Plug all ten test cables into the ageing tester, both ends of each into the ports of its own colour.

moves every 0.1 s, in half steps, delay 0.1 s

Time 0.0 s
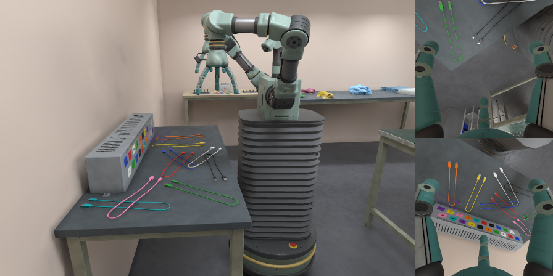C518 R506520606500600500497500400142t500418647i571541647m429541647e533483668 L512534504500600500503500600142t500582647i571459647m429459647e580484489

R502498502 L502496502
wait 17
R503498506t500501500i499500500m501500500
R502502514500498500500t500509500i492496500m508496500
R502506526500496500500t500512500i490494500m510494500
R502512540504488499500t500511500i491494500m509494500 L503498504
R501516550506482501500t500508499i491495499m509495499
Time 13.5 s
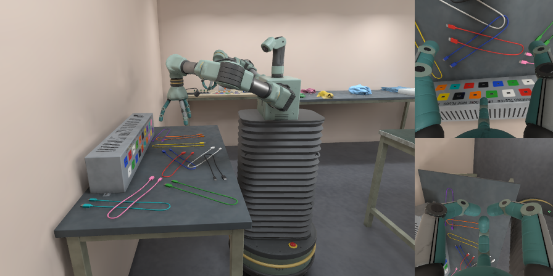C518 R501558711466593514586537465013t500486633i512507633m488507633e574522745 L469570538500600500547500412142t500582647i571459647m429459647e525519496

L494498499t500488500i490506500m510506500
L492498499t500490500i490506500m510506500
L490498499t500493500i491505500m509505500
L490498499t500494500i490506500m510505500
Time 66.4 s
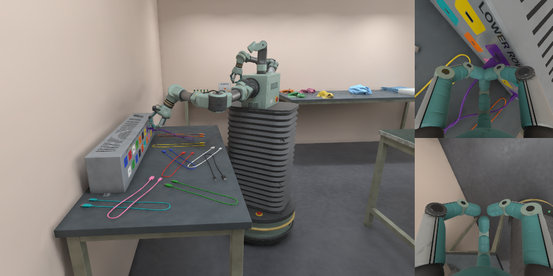C518 R558558828476593529558537428013t500486633i512507633m488507633e638522821 L424598603444583495417444507000t500506632i507497633m494497634e514557565

L463496495499500508500t500487489m523513479
L459494494t500488489i477513479
L459498496t500488488i476514478m524515478
L463502497t500488488i476516477m524517477
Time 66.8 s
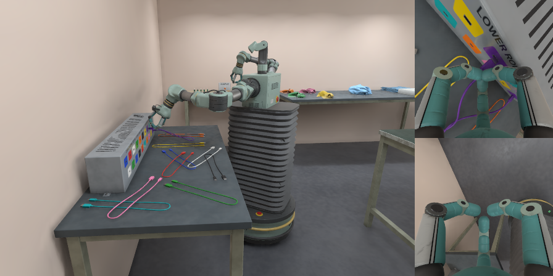C518 R559557828476593529558537428013t500486633i512507633m488507633e638522821 L424598602443582495418443507000t500504631i507493633m494493633e513556565

L471502498i475517476m524518476
L480502499t500488488m525518476
L486500500t500488487i474517475m525518475
L492500501t500487487i474517474m526518474
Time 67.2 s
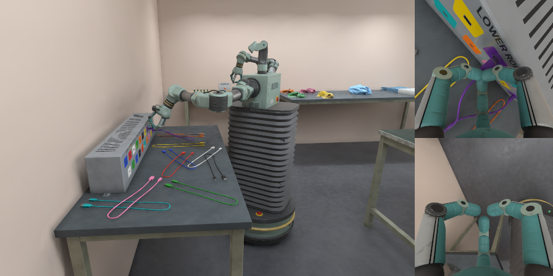C518 R558557828476593529558537428013t500486633i512507633m488507633e637522821 L424598602442582495418443507000t500504632i507494633m494493633e513557565

Lt500486486i474517473m526518473
L490498499i473517472m527518472
Li473516473
Lt500488488i476515478m524516477
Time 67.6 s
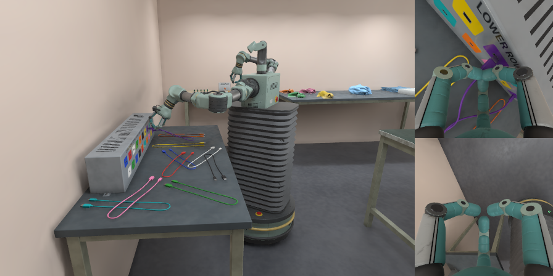C518 R558558828476593529558537428013t500486633i512507633m488507633e638522821 L424598603442581495419442508000t500504632i507496633m494495633e514557565

Lt500490490i478513481m522514481
L490498497t500491491i479512483m520513483
L495498497t500490490i479512482m521513482
L504498497i478513481m522513481
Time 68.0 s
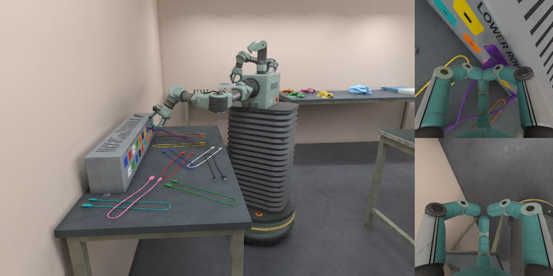C518 R558558828476593529558537428013t500486633i512507633m488507633e638522821 L424598603442581495419442508000t500505632i507496633m494496633e514557564

L508498499t500489489i478513480m522513480
L514496498t500488488i477512479m523513479
L520494497508494497500t500486488i477512478m523513478
L525492492515488492500t500485487i476512477m524513477e510514497
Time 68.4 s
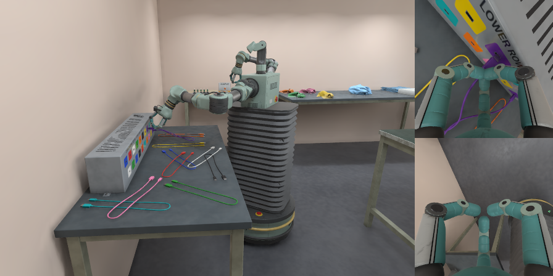C518 R557558828477593529558537428013t500486633i512507633m488507633e638522821 L426598603442581495419442507000t500507633i507498634m494498634e516558564

L521492493t500485486i476512476m524513476
L514494496t500484486i475512476m525513475
Lt500484485i475512474m525513474
Lt500483485i474512474m526513473
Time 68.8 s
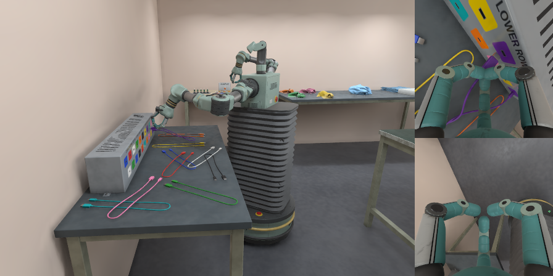C518 R557558828477593529558537428013t500486633i512507633m488507633e638522821 L428598602445583497417445500000t500507633i507499634m494498634e518560563

Lt500483484i474513473m526513472
Lt500482484i473513472
L500496498498502500500t500482483i473513471m527514470
L496496499496506501500m527514471
L492494499496508499500
